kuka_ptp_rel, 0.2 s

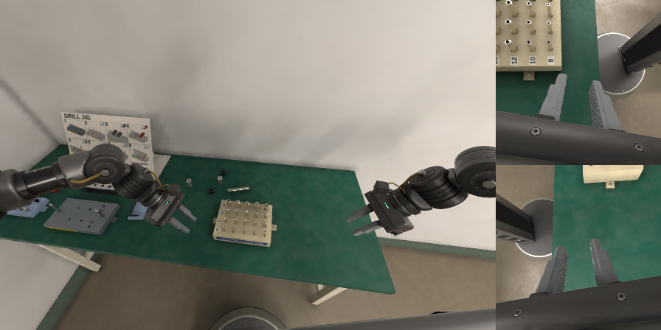R joints 101 80 -119 128 -49 15 -132, 350 -330 211, 0 57 -82, 100 0 0, 30. L joints 73 45 -89 109 -60 13 38, 420 160 158, -24 -54 -81, -91 42 -2, 30. Torso joints 850. Base. Camera 130 -6 726, 68 -5 -73, -8 -100 0

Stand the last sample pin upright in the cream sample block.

R: PTP_REL {A1 0.02, A2 0.01, A3 0.01, A4 0.09, A5 -0.01, A6 -0.06, A7 0.06}
L: PTP_REL {A1 2.57, A2 5.06, A3 -0.93, A4 2.28, A5 -4.77, A6 4.38, A7 -8.24}
